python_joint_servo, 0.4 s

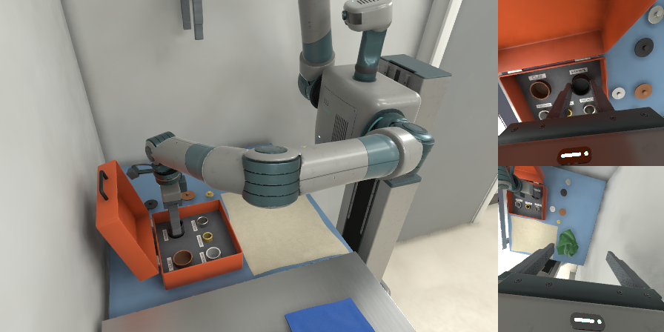R joints 166 -17 146 82 22 95 146, 503 -278 514, 0 0 -100, 9 -100 0, 128. L joints 102 19 -110 87 -77 75 -115, 652 67 60, 0 0 -100, 0 -100 0, 45. Torso joints 656. Base. Camera 673 789 749, -26 -78 -57, -95 31 2
right.servo_j([2.891, -0.303, 2.556, 1.429, 0.391, 1.651, 2.552])
right.gripper.move(0.128)
left.servo_j([1.785, 0.329, -1.913, 1.518, -1.348, 1.315, -2.012])
left.gripper.move(0.045)
torso.move(0.656)
base.move(0.000, 0.000, 0.000)

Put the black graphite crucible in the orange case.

left.servo_j([1.775, 0.328, -1.916, 1.514, -1.356, 1.307, -2.013])
left.gripper.move(0.041)
